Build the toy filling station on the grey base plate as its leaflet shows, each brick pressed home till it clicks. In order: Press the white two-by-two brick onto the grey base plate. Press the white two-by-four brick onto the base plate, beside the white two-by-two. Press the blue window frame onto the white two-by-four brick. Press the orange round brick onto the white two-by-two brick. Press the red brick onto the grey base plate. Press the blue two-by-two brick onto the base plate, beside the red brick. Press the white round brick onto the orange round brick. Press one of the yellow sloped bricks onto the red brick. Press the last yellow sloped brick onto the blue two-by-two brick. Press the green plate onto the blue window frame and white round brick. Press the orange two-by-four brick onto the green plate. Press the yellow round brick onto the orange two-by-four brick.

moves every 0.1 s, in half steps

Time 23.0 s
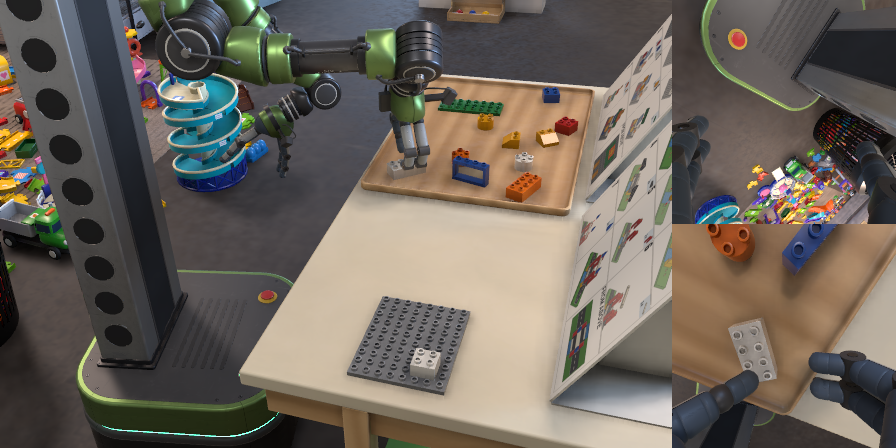C534 R521670553500600500524500403039t500471630i512527631m488528631e439605540 L439721647449586497420452463126t500575645i512426647m488426647e434610652

R501510560501468498500
R499510529
R500508510
hold
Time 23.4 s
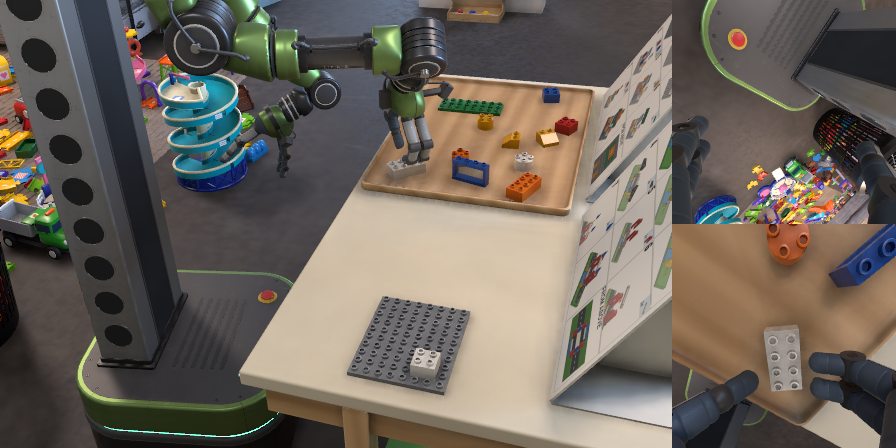C534 R521671558500600500534500406039t500471630i512527631m488528631e441605542 L439721647450586497420452463126t500575645i512426647m488426647e433610652

hold
hold
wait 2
R497500498
hold
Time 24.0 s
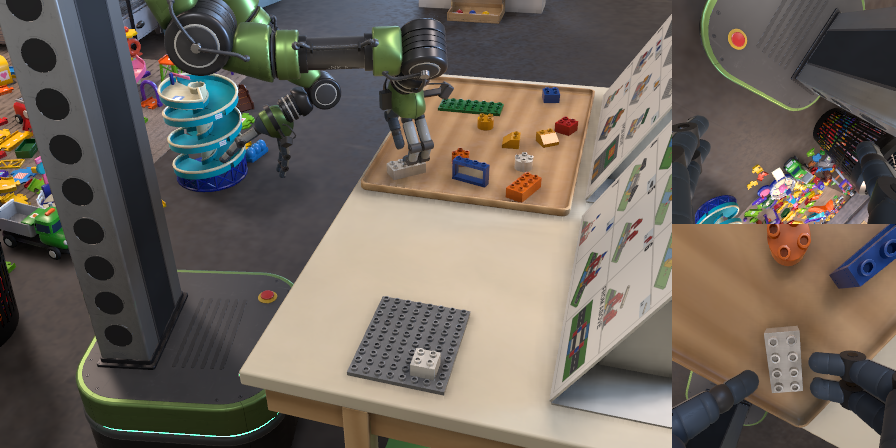C534 R521672558500600500534500406039t500471630i512527631m488528631e441605542 L439721647449586497420452463126t500575645i512426647m488426647e434610653

R498500496
hold
R498500499
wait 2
R497512500t500505500i500495500m500495500
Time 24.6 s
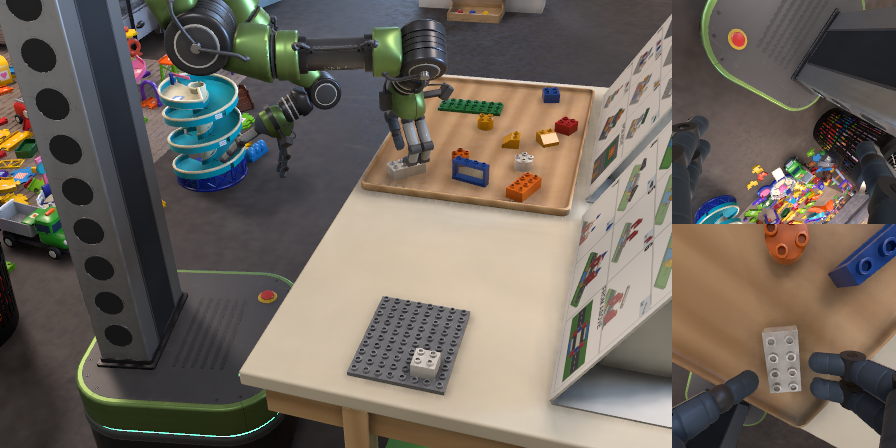C534 R521672558500600500534500406039t500471630i512527631m488528631e441605542 L439721647449586497420452463126t500575645i512426647m488426647e434610652

R497522500499502502500
R497526500t500505500i500495500m500495500
R498520499t500505500i500495500m500495500
R498512499t500505500i500495500m500495500
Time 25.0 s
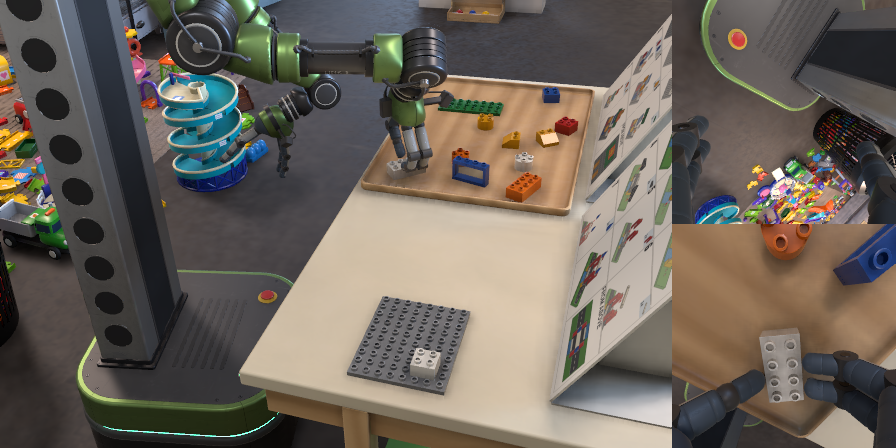C534 R521676558499600500533500406028t500477630i512522631m488522631e442604542 L439721647449586497420452463126t500575645i512426647m488426647e434610653

R498506499t500505500i500495500m500495500
Rt500505500i500495500m500495500
Rt500502499i500499500m500499500
Rt500503497i500498498m500498498
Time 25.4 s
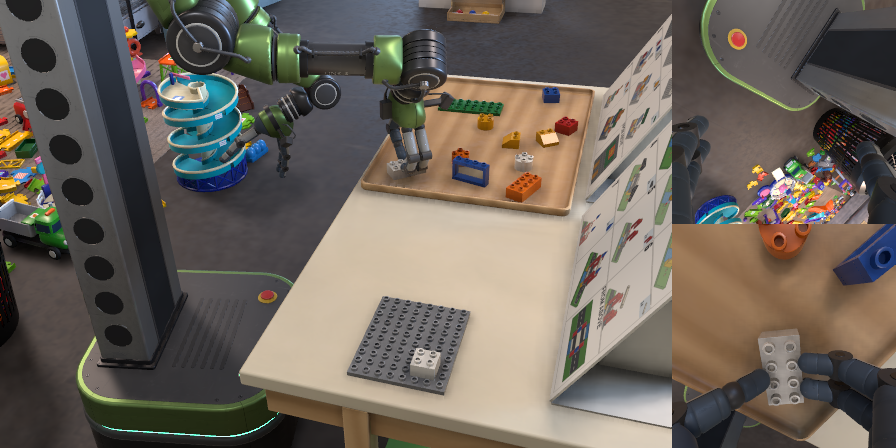C534 R521676558500600500533500406022t500480630i512520631m488520631e442604542 L439721647450586497420452463126t500575645i512426647m488426647e434610652

Ri500498498
hold
Rt500503499i500497499m500497499
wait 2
R497480490500506500500t500504499i500496499m500496499
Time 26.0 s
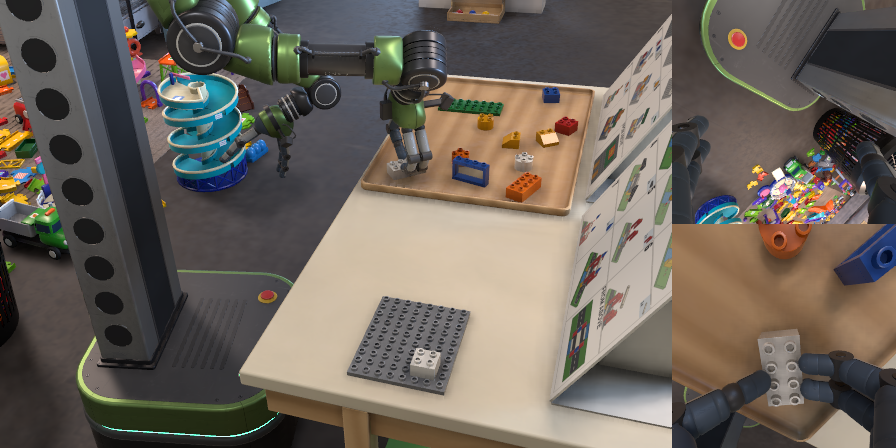C534 R521676558499600500533500406022t500481628i512520630m488520630e442604542 L439721647450586497420452463126t500575645i512426647m488426647e434610652

R498462476500516500500t500505498
R500456438500538500500t500506497i500495498m500495498
R500464401500560500500t500507497
R502476371500578500500i500494498m500494498
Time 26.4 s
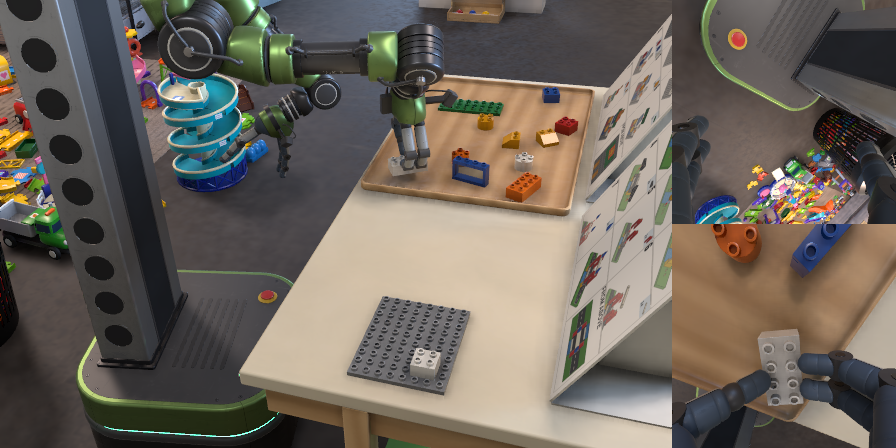C534 R521671550499600500516500401021t500481629i512519630m488519631e439605540 L439721647449586497420452463126t500575645i512426647m488426647e434610653

R500484357500586500500t500508496i500494497m500494497
R502486351501590498500
R502490348500592500500t500509495i500493497m500493497
R502490348498594499500
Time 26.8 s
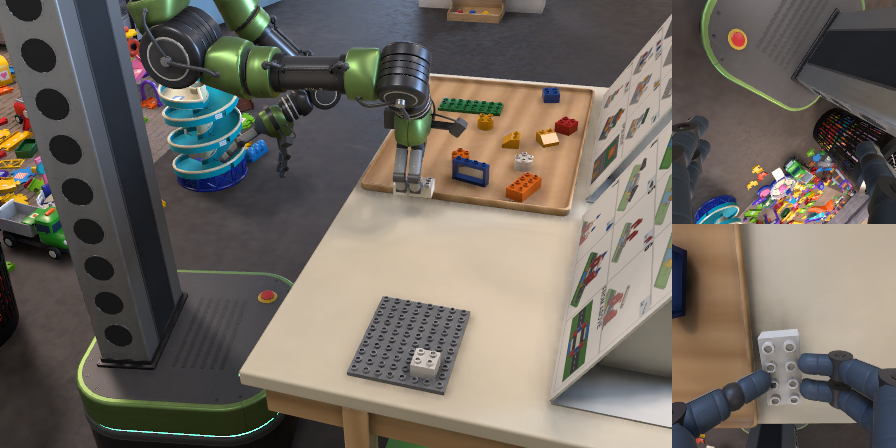C534 R522668526499600501467501406021t500481629i512519630m488519631e434606535 L439721647449586497420452463126t500575645i512426647m488426647e434610652

R502492348498594499500t500510495i500492497m500492497
R502496348498594499500
R503498346498594499500t500511494i500491496m500491496
R503500346498592499500
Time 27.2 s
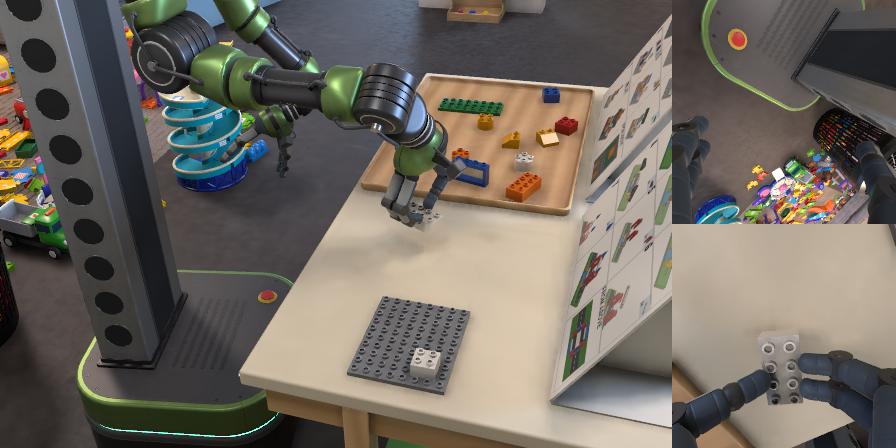C534 R522668500500600502423501436021t500481629i512519631m488519631e433606530 L439721647450586497420452463126t500575645i512426647m488426647e434610652

R503504346498592499500t500513493i500490495m500490495
R503506346498594499500
R502508348498594499500
R502510351497592500500t500514492i500489495m500489495
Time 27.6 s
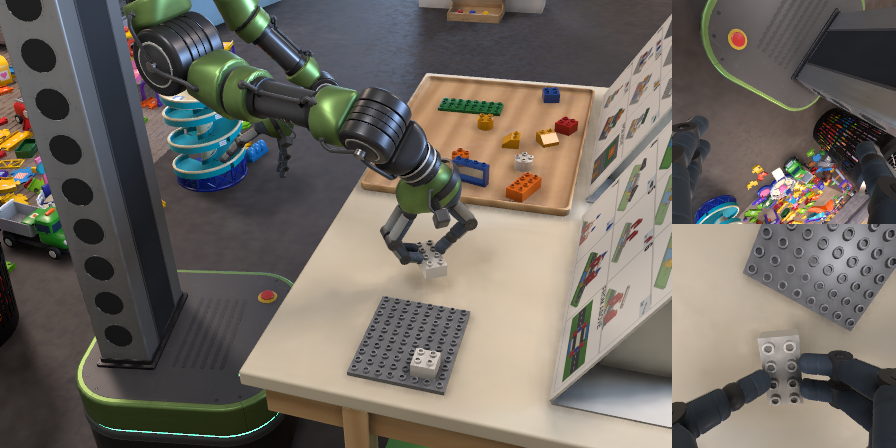C534 R523669475501600502401501484021t500481629i512519631m488519631e436604523 L439721647450586497420452463126t500575645i512426647m488426647e434610652

R502512358497586500500
R502512381496572499500t500515491i500488494m500488494
R501510410496556499500
R502508447497534500500
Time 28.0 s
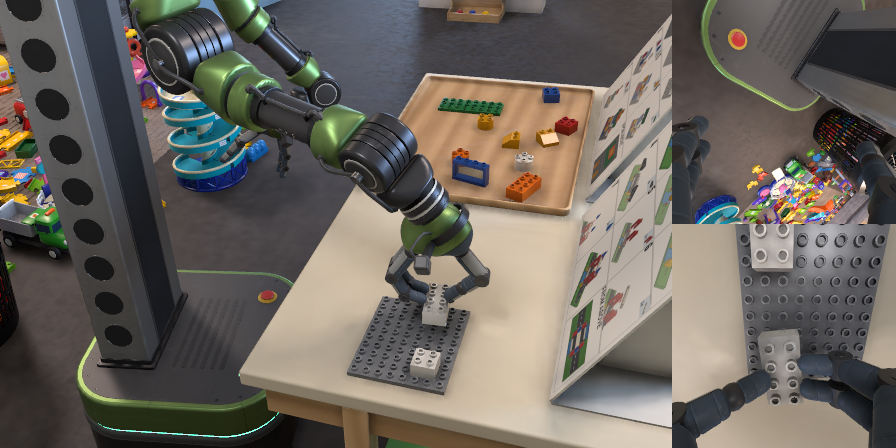C534 R523671454501600501404501528021t500481629i512519631m488519631e441600515 L439721647449586497420452463126t500575645i512426647m488426647e434610653

R502508474
hold
R500504500
R499500502498500499500
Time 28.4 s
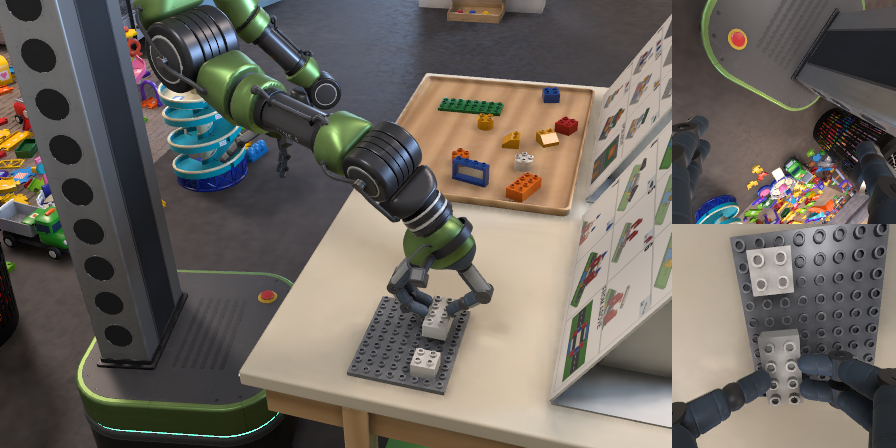C534 R524673451501600501406501535021t500481629i512519631m488519631e443599513 L439721647450586497420452463126t500575645i512426647m488426647e433610652

Rt500516490i500487494m500487494
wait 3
R499498502
hold
R499498504
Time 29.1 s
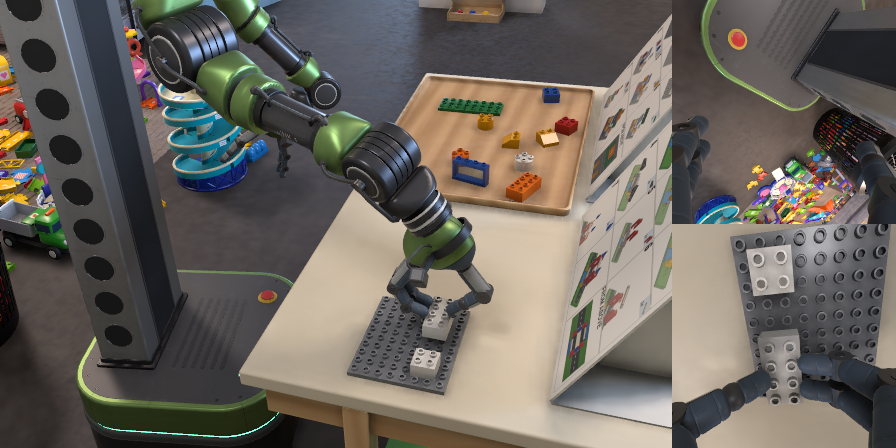C534 R524673451501600500406501535021t500481629i512519631m488519631e443599513 L439721647449586497420452463126t500575645i512426647m488426647e434610653

hold
hold
hold
hold
R499504502
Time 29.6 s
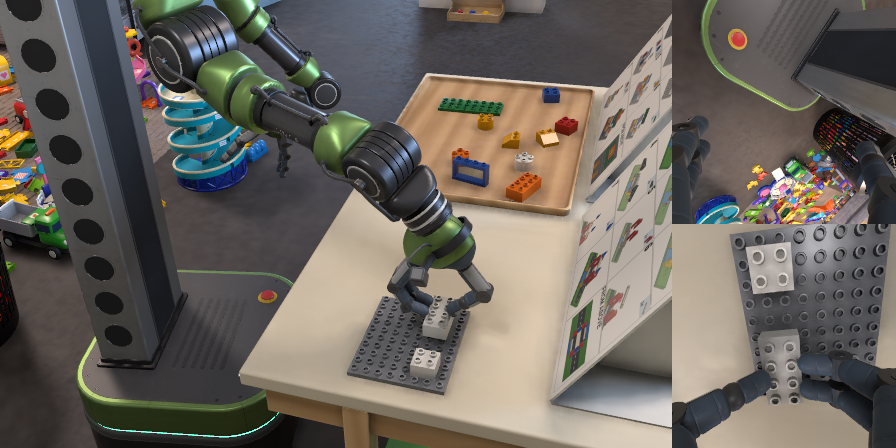C534 R524673451501600500406501535021t500481629i512519631m488519631e443599513 L439721647450586497420452463126t500575645i512426647m488426647e434610653

R499512502499498502500
R499514502
R499514502
R496520502
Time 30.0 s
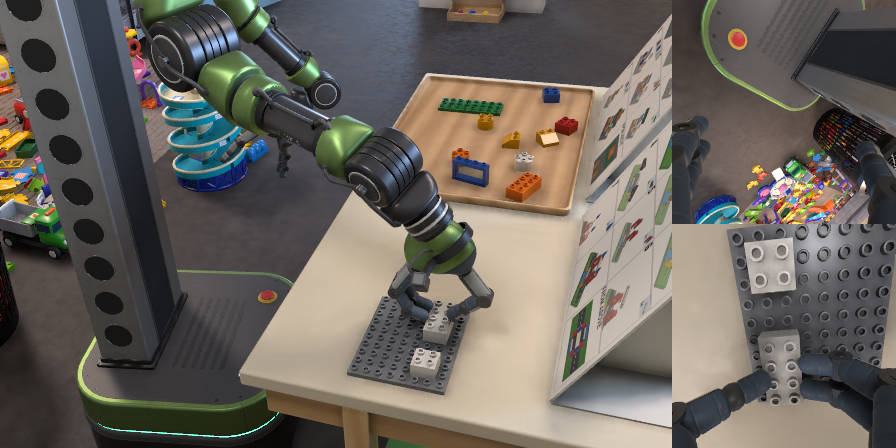C534 R524675451501600500406501534021t500481629i512519631m488519631e444598513 L439721647450586497420452463126t500575645i512426647m488426647e434610653

R495528504
R492538504
R491546506
R491542506
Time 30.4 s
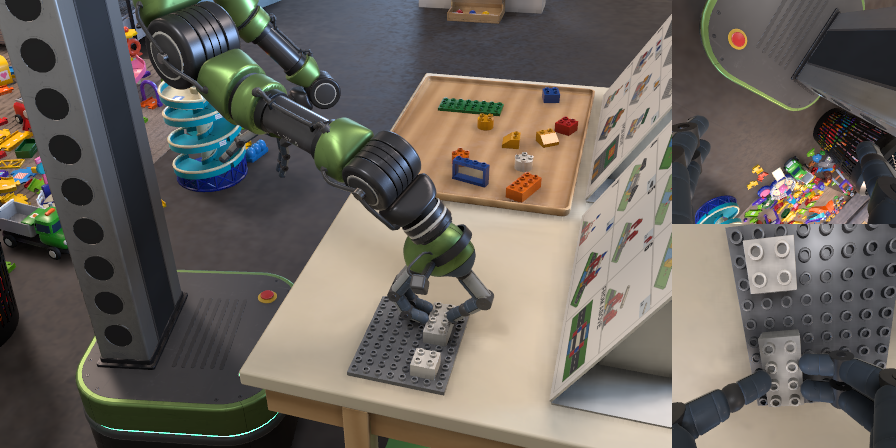C534 R524676451502600498406502534022t500482627i512520630m488520630e444598512 L439721648450586497420452464126t500575645i512426647m488426647e434609653

R491538506
R492522504
R496506502503500502500
R496500502
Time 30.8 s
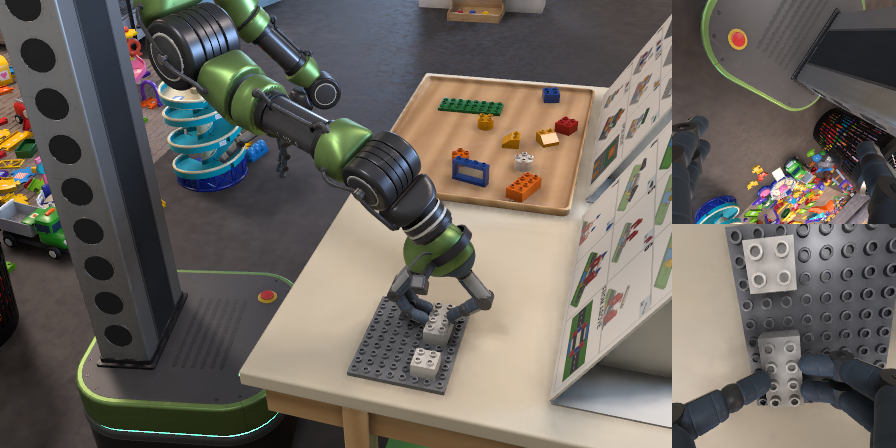C534 R524676451501600499406502534022t500481627i512520630m488520630e444598512 L439721647450586497420452463126t500575645i512426647m488426647e434610653

R496498502
hold
hold
hold
hold
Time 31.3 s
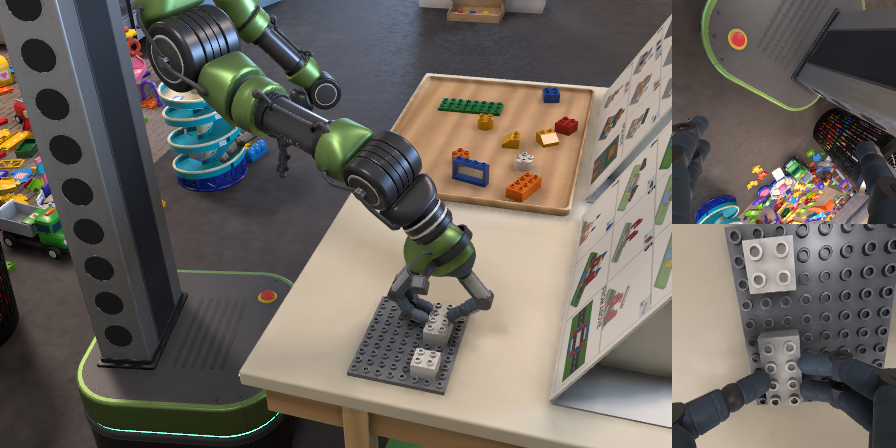C534 R524676451501600500406501534021t500481628i512519630m488519630e444598513 L439721647449586497420452463126t500575645i512426647m488426647e433610652

Rt500508496i500493497m500493497
R499498502t500501500i500499500m500499500
Rt500498500i500502500m500502500
R499492502t500497500i500503500m500503500
R499472502t500495500i500505500m500505500
R501452508500498500500t500495500i500506500m500506500
R509446536500486500500t500495501i500504500m500504500
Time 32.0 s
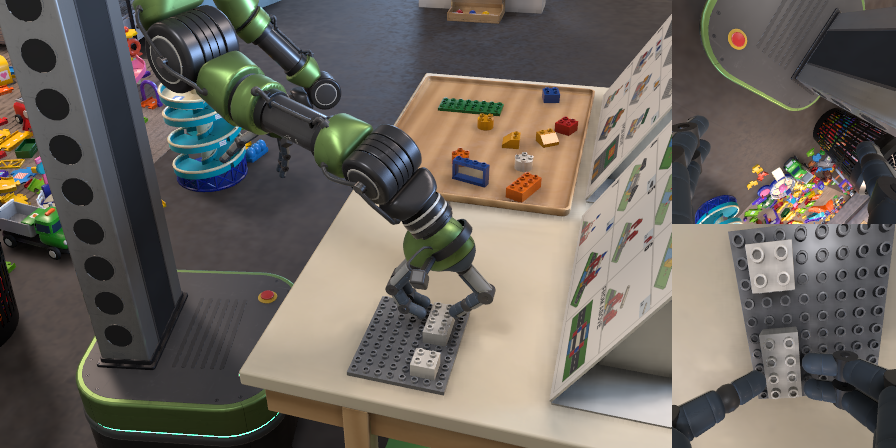C534 R524673451501600500406501534030t500477628i512523631m488523631e443599513 L439721647449586497420452463126t500575645i512426647m488426647e433610652

R517452572500472500500
R527462613500456500500
R534470641500446500500
R538476659500438500500
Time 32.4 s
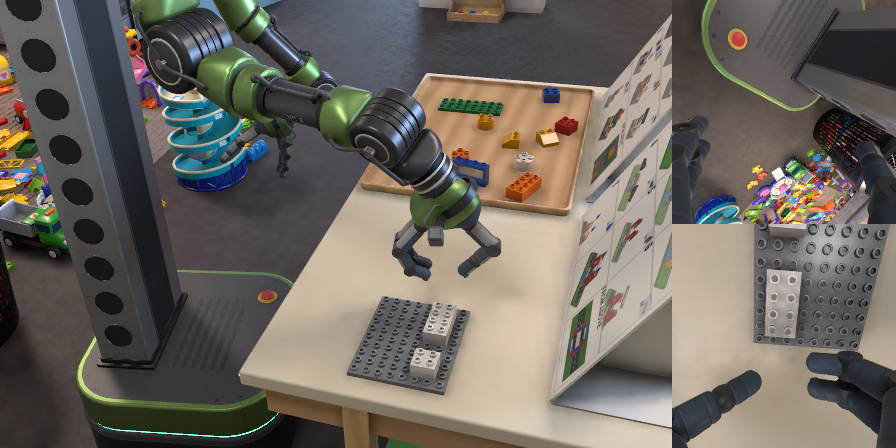C534 R528666467501600500401501514035t500474629i512526631m488526631e440602520 L439721647449586497420452463126t500575645i512426647m488426647e433610652

R539480664500436500500
R541484665502436501500
R541488665502436501500
R541492665502436501500
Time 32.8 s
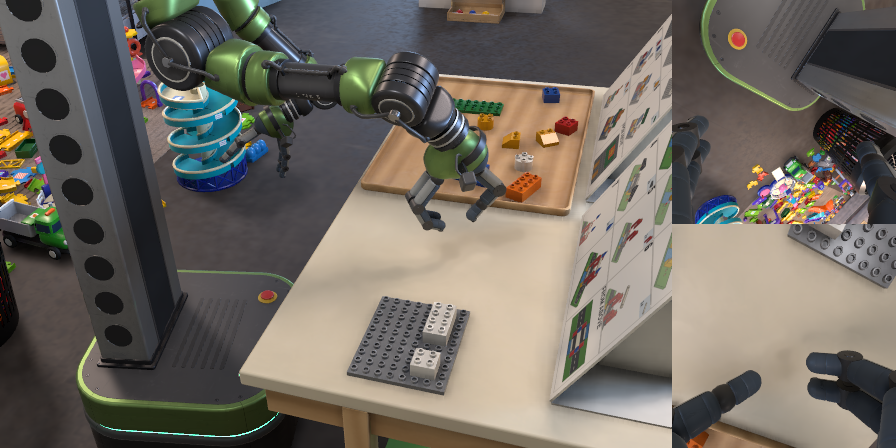C534 R535663494500600499403500477035t500473629i512526631m488526631e440604528 L439721647449586497420452463126t500575645i512426647m488426647e433610652

R541496665502434501500
R540500667500434500500
R541504665503436500500
R539508664503438500500
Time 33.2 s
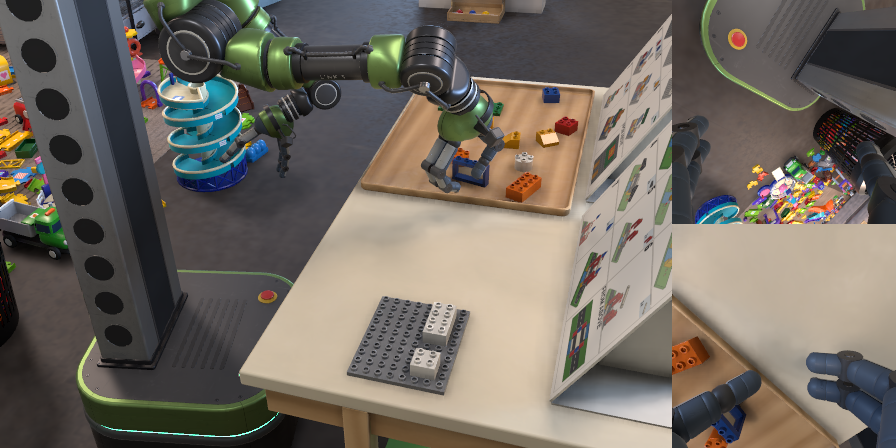C534 R541663521500600499418499443035t500473629i512526631m488526631e443603533 L439721647449586497420452463126t500575645i512426647m488426647e433610652

R538512656503440500500
R531510631501450498500
R523510598500460500500
R514508559
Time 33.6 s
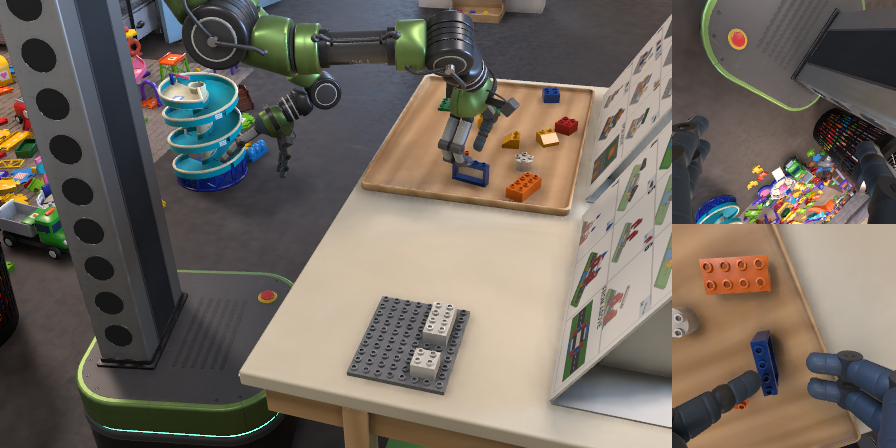C534 R547665543500600499438499421035t500473629i512526631m488526631e451601538 L439721647449586497420452463126t500575645i512426647m488426647e433610652

R504510528
hold
R499504502
R497502500
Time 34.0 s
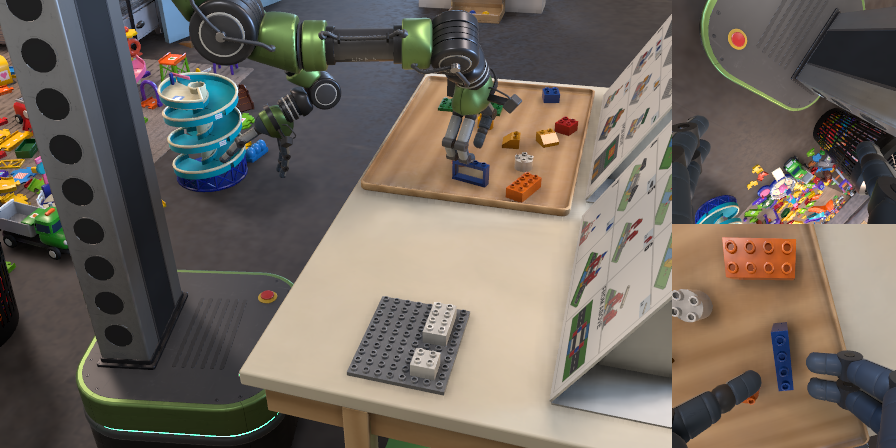C534 R548667547500600499442499419035t500473629i512526631m488526631e452600539 L439721647450586497420452463126t500575645i512426647m488426647e433610652

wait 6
R498500499
hold
hold
R498498499
hold
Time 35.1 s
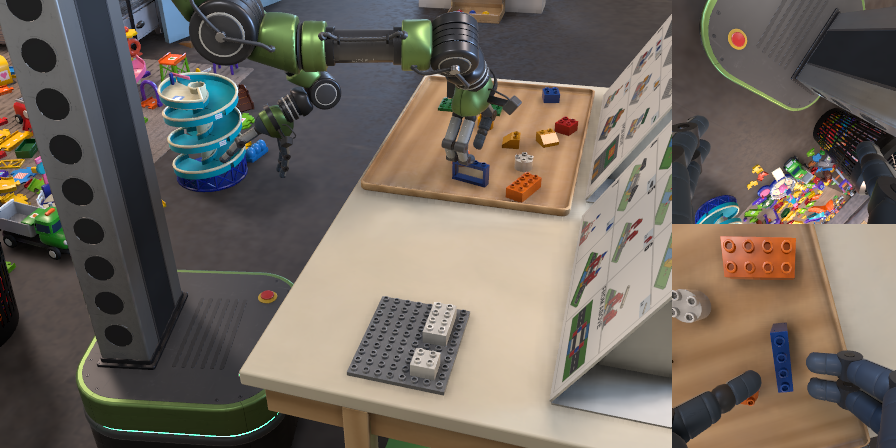C534 R548667547500600500442500419035t500473629i512526631m488526631e452600539 L439721647449586497420452463126t500575645i512426647m488426647e433610652

hold
R497510500501498498500t500504500i500495500m500495500
R497520500
R497526500t500505500i500495500m500495500
R499520502t500504500i500495500m500495500
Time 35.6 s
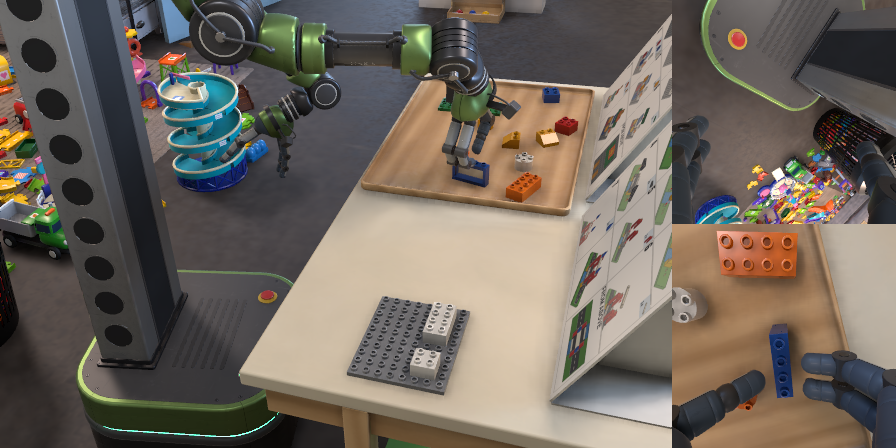C534 R548670547500600500443500418027t500477629i512521631m488521631e452600539 L439721647449586497420452463126t500575645i512426647m488426647e433610652

Rt500504500i500495500m500495500
Rt500504500i500495500m500495500
Rt500504500i500495500m500495500
R497500500t500504500i500495500m500495500
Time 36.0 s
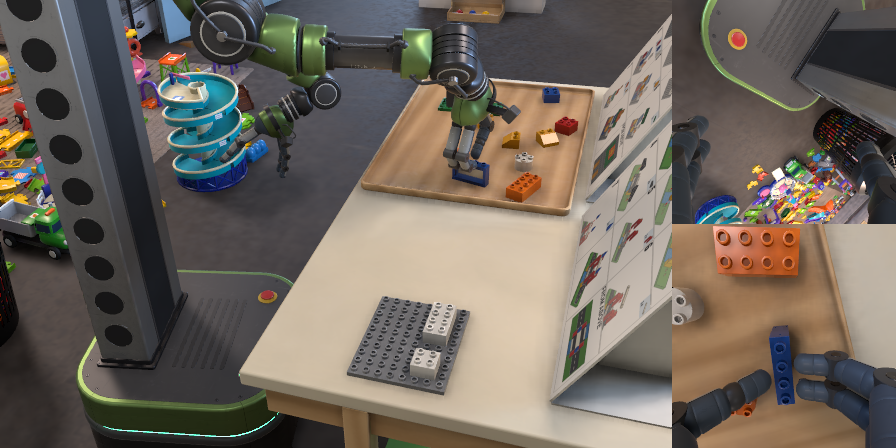C534 R548671547500600500443500418017t500482629i512516631m488516631e453599539 L439721647449586497420452463126t500575645i512426647m488426647e433610652

Rt500504500i500495500m500495500
Rt500504501i500495500m500495500
Rt500504501i500495500m500495500
Rt500505500i500495500m500498500
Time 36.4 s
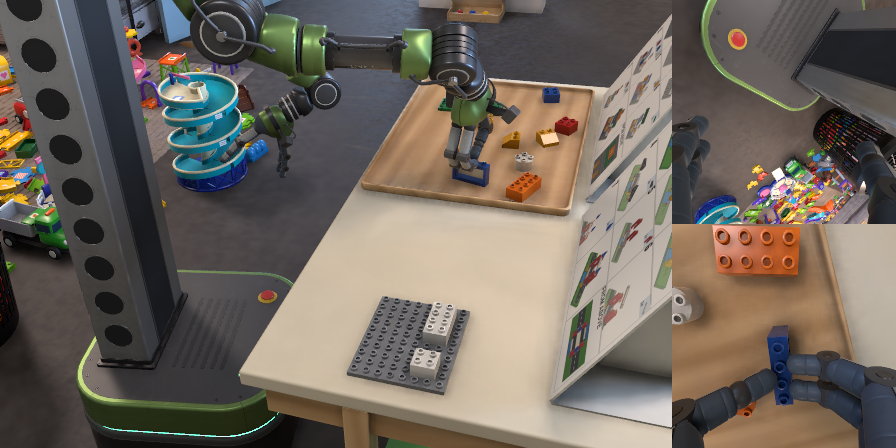C534 R548671547500600500443500418008t500486630i512511631m488511631e453599539 L439721647449586497420452463126t500575645i512426647m488426647e433610652

R498500499t500501499i500499499m500499499
Rt500502498i500498498m500498498
Rt500503497
Rt500505498i500496498m500496498
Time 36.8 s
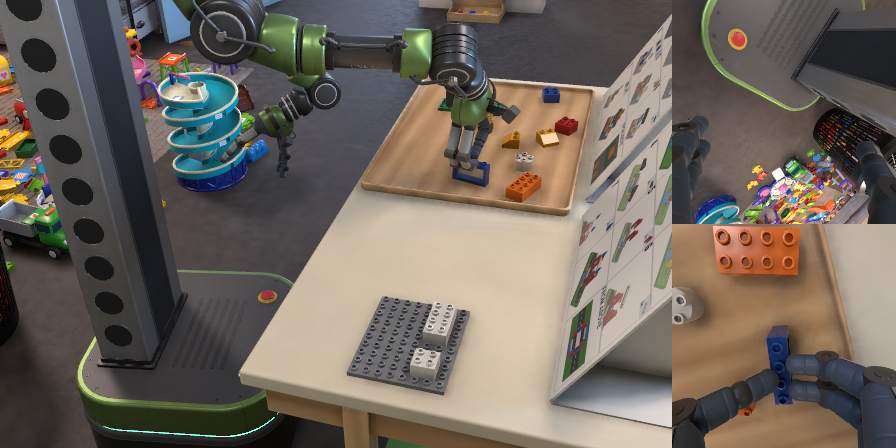C534 R548671547500600500443500418006t500487629i512510631m488510630e453599539 L439721647449586497420452463126t500575645i512426647m488426647e434610652

Rt500505498i500495498m500495498
hold
hold
R493484485500504500500t500507496i500494497m500494497
R489468467500512500500
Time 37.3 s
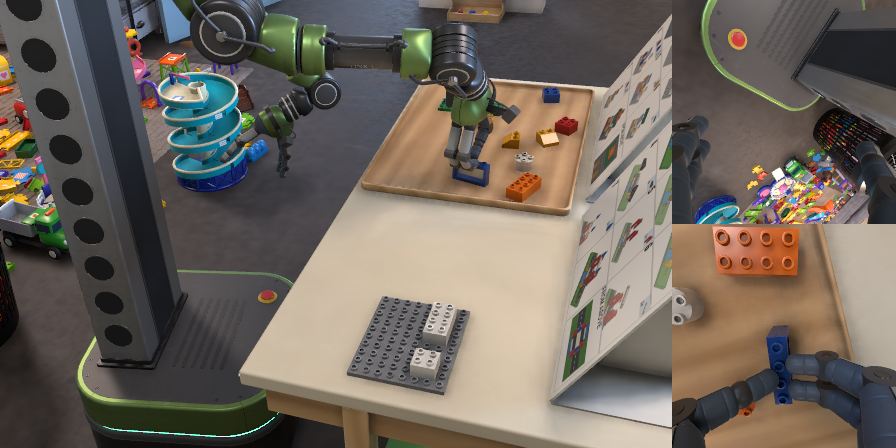C534 R548671547500600500442500418006t500487629i512510631m488510631e452600539 L439721647449586497420452463126t500575645i512426647m488426647e434610653

R480458429500528500500t500508495i500493496
R469458393501542498500t500509495m500493496
R460466367501552498500
R457474355501556498500t500510494i500492496m500492496
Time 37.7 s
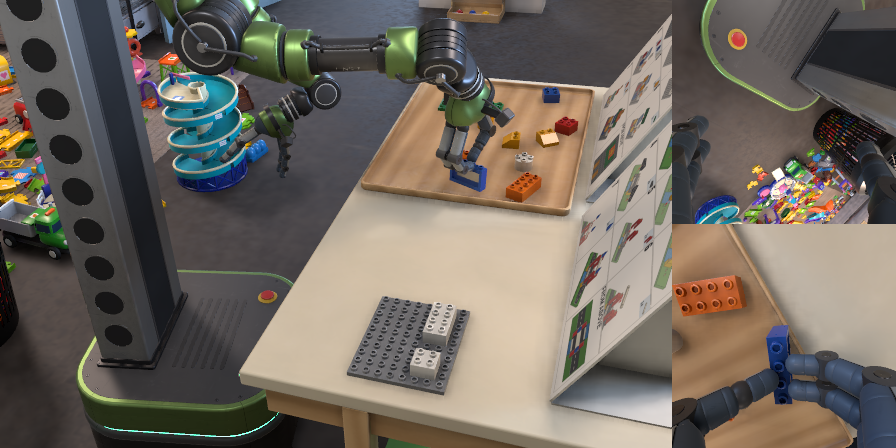C534 R544664532501600501427501431006t500487629i512510631m488510631e446603536 L439721647449586497420452463126t500575645i512426647m488426647e433610652

R456480350501560498500
R456482350501560498500
R456484350498560499500
R454486348498560499500
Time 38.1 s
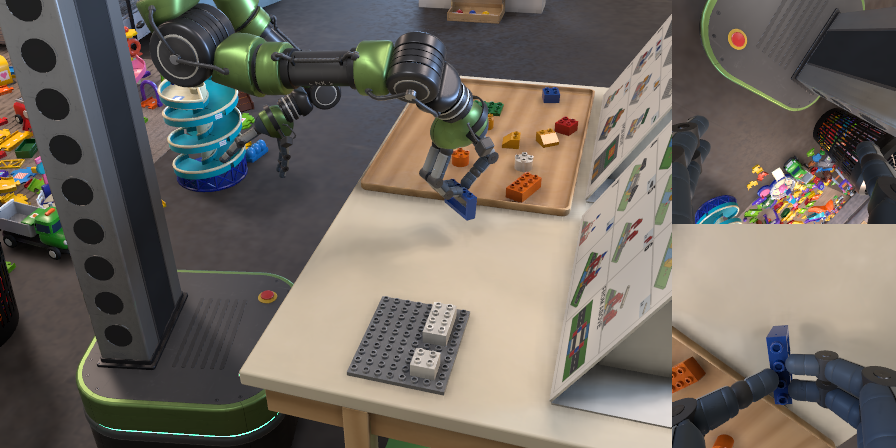C534 R537661507502600501409503459006t500487629i512510631m488510631e439604531 L439721647449586497420452463126t500575645i512426647m488426647e434610653

R454488348498560499500
R454492348498560499500
R456496350498560499500
R456500350498560499500
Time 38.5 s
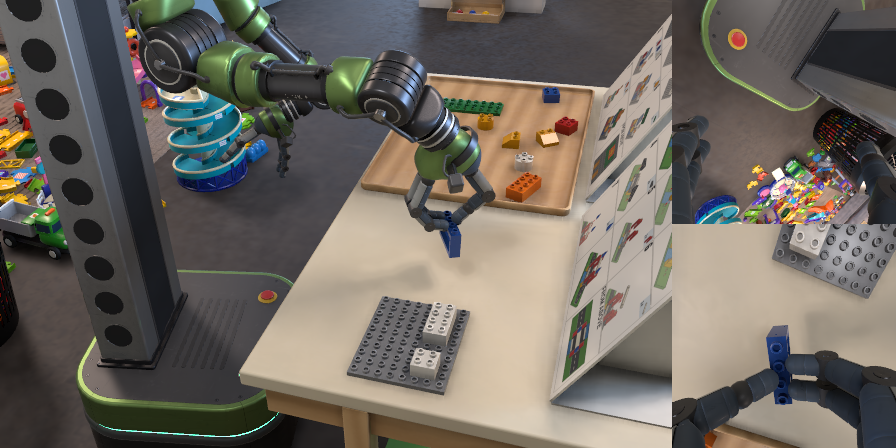C534 R530660482503600500400503493006t500487629i512510631m488510631e437604526 L439721647450586497420452463126t500575645i512426647m488426647e434610653

R456502352498558499500
R459504359497556498500
R466504384497546498500
R472506413498536499500
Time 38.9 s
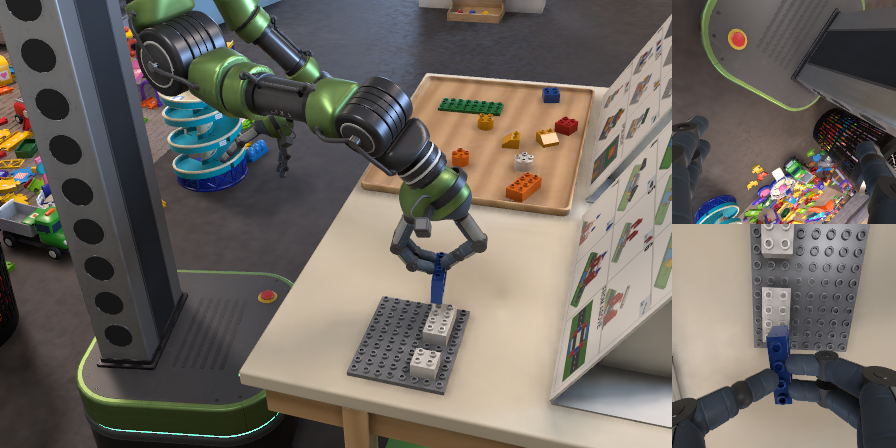C534 R524661459504600499403504524006t500487629i512510631m488510631e438603519 L439721647450586497420452463126t500575645i512426647m488426647e434610652

R483504448
R492506477497510500500
R497506493
hold
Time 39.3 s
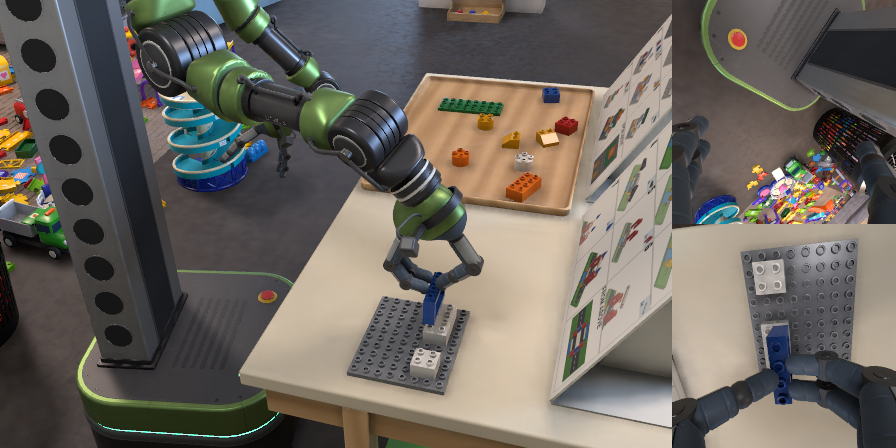C534 R522663452504600498406504533006t500487629i512510631m488510631e438602516 L439721647450586497420452463126t500575645i512426647m488426647e434610653

R499500502
hold
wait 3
R499498504
hold
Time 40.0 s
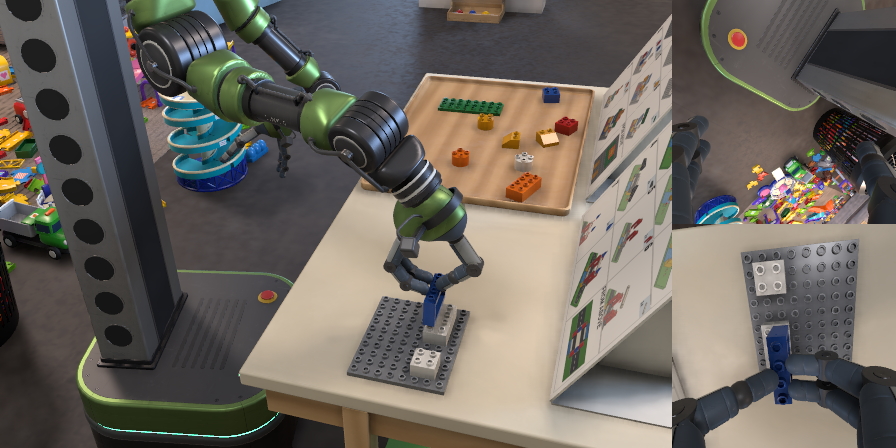C534 R522663452504600497406504533006t500487629i512510631m488510631e438602517 L439721647449586497420452463126t500575645i512426647m488426647e434610653

hold
hold
hold
R497502500502500497500
R496506499502502494500
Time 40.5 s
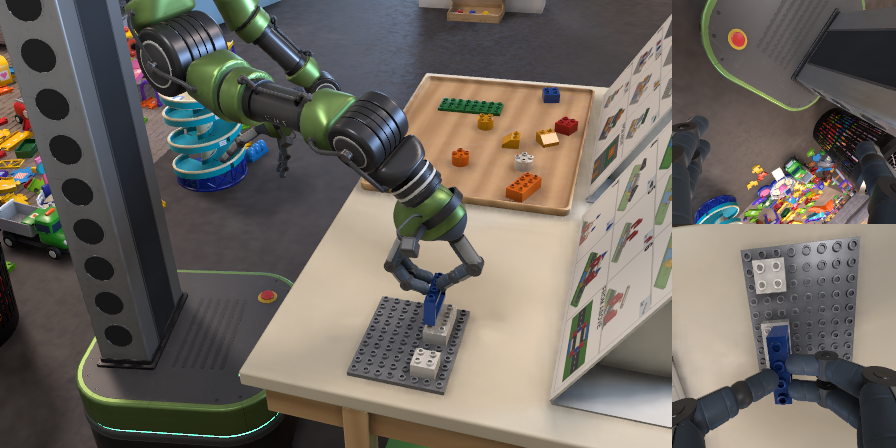C534 R522663452505600498406505533006t500487629i512510631m488510631e438602517 L439721647449586497420452463126t500575645i512426647m488426647e434610652

R496508499
hold
R499502502
hold
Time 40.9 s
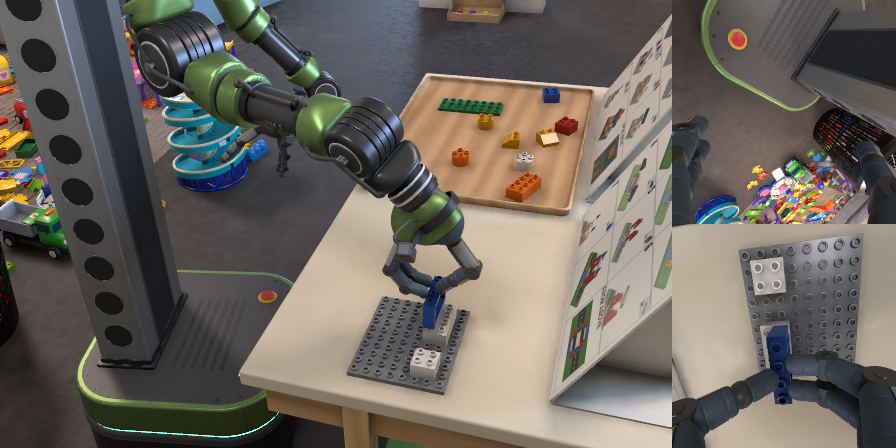C534 R522664452506600498406507534006t500487629i512510631m488510631e438602517 L439721647450586497420452463126t500575645i512426647m488426647e434610653

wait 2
R498500503
R498504503497498500500
R498506503
R498510503
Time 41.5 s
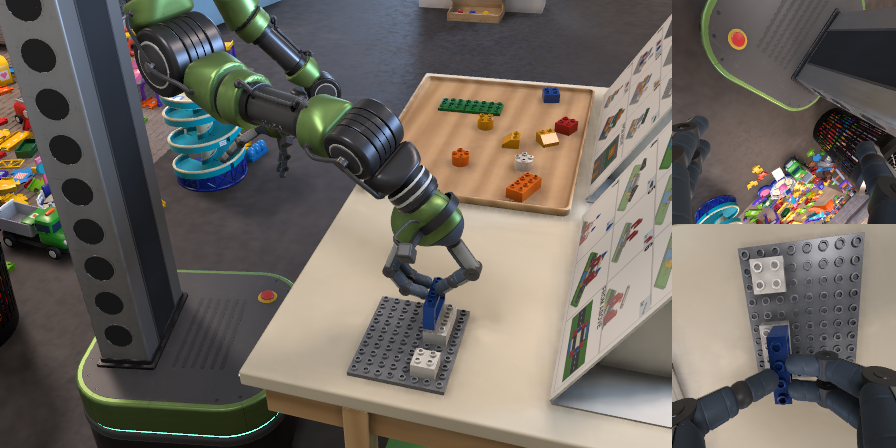C534 R521665452506600497406507533006t500487629i512510631m488510631e438602517 L439721647450586497420452463126t500575645i512426647m488426647e434610652

R496516502
R495526504
R492534504
R491536506
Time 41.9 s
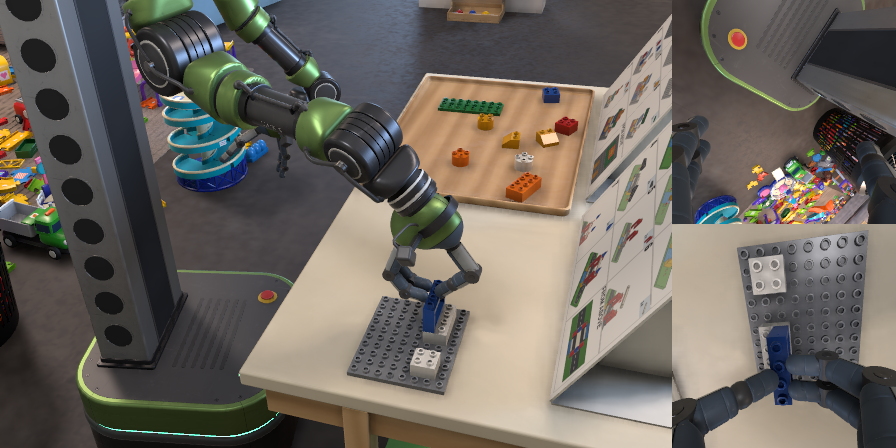C534 R521666452507600497406508533006t500487629i512510631m488510630e438602517 L439721647450586497420452463126t500575645i512426647m488426647e434609652

R491536506
R494532505
R495518504
R496506502
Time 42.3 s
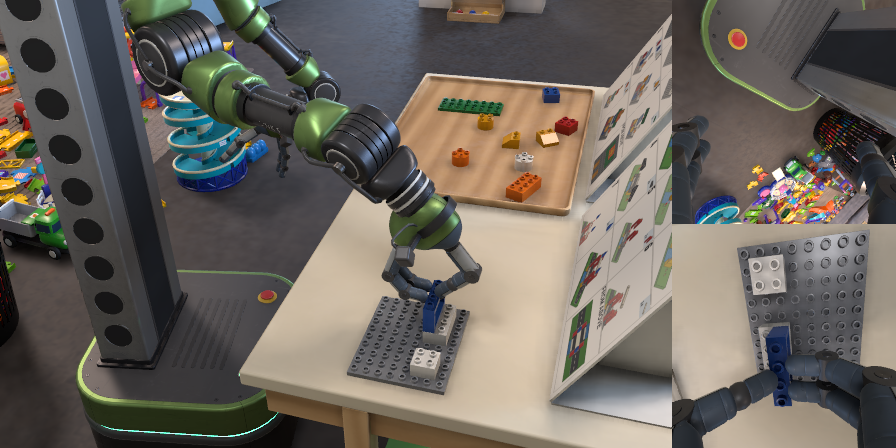C534 R521666452508600496406509533007t500486628i512510630m488510630e437602517 L439721648450586497420452464126t500575645i512426647m488426647e434609653

R497500500
R497498500
R497500500502500501500
hold
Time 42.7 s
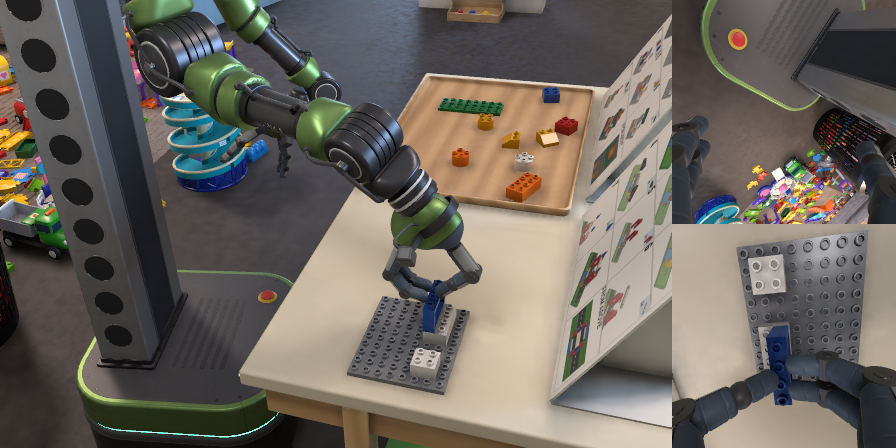C534 R521666452506600497406507533006t500487629i512510631m488510631e437602517 L439721647449586497420452463126t500575645i512426647m488426647e434610652

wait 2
R496500502t500505498i500495498m500495498
R496498502t500500499i500499500m500499500
Rt500498500i500502500m500502500
R499496504t500497500i500504500m500504500
R503486520500496500500t500496500i500505500m500505500
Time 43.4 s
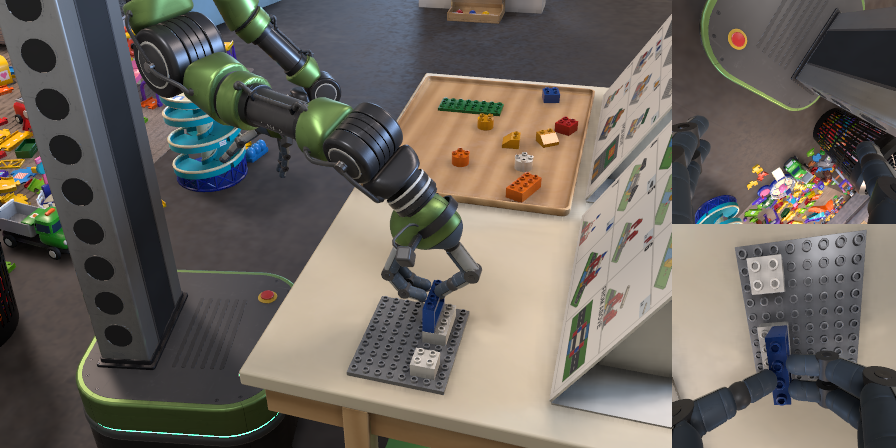C534 R521666452506600498406507533009t500485629i512511631m488511631e437602517 L439721647450586497420452463126t500575645i512426647m488426647e433610652

R508478543500488500500t500492500i500510500m500510500
R517478582500478500500t500486501i500515500m500515500
R524484616500468503500t500489501
R530490643500462503500
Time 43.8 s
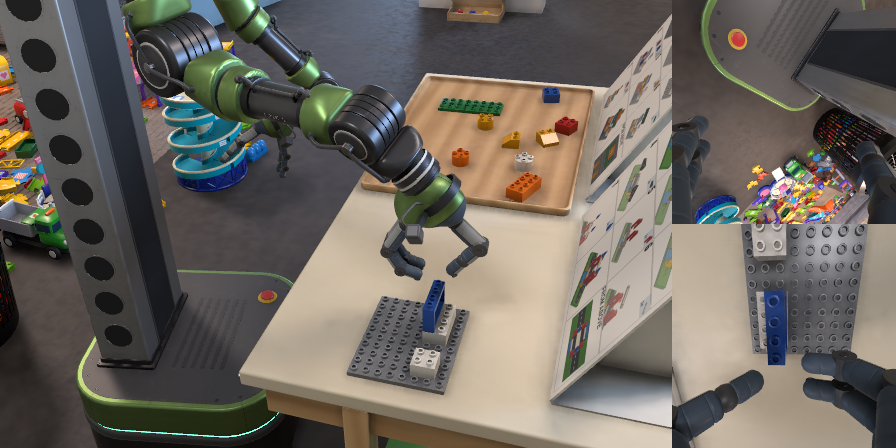C534 R524663463506600498403506524034t500473630i512524631m488524631e435604522 L439721647450586497420452463126t500575645i512426647m488426647e433610652

R533494652500458503500t500498500
R532498657500456503500
R532498657500456503500
R532500657502458501500
